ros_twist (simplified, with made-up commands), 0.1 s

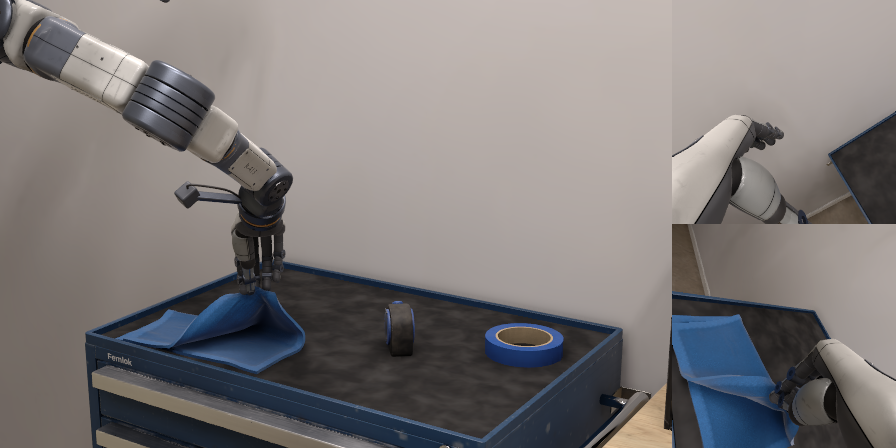R 344 -309 97, 3 5 -100, 72 69 6, 0, tips 13 47 122, 21 44 123, 3 55 128, -13 47 122, -27 49 110. L 487 -96 504, 0 0 -100, -100 0 0, 96, tips 15 12 123, 21 -106 124, 4 -106 125, -13 -107 122, -28 -104 102. Camera -861 -1299 611, 79 55 -26, 57 -82 -1

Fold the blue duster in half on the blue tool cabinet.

right_twist: {linear: {x: 0.013, y: -0.016, z: -0.067}, angular: {x: 0.03, y: -0.03, z: 0.23}}
right_gripper: {position: 0.000}
right_thumb: {thumb_x: 0.000, thumb_y: 0.000, thumb_z: 0.000}
right_index: {index_x: 0.000, index_y: 0.000, index_z: 0.000}
right_middle: {middle_x: 0.000, middle_y: 0.000, middle_z: 0.000}
right_ring: {ring_x: 0.000, ring_y: 0.000, ring_z: 0.000}
right_little: {little_x: 0.000, little_y: 0.000, little_z: 0.000}
left_twist: {linear: {x: 0.000, y: 0.000, z: 0.000}, angular: {x: 0.00, y: 0.00, z: 0.00}}
left_gripper: {position: 0.096}
left_thumb: {thumb_x: 0.000, thumb_y: 0.000, thumb_z: 0.000}
left_index: {index_x: 0.000, index_y: 0.000, index_z: 0.000}
left_middle: {middle_x: 0.000, middle_y: 0.000, middle_z: 0.000}
left_ring: {ring_x: 0.000, ring_y: 0.000, ring_z: 0.000}
left_little: {little_x: 0.000, little_y: 0.000, little_z: 0.000}
